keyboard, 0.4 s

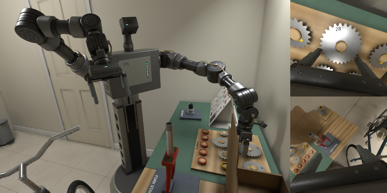R -133 195 578, 23 87 -44, -88 0 -48, 110. L 468 597 760, -1 100 0, -33 -1 -94, 110. Base. Camera 1390, -3 33 94, 100 8 0

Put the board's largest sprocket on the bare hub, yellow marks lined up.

L> x11
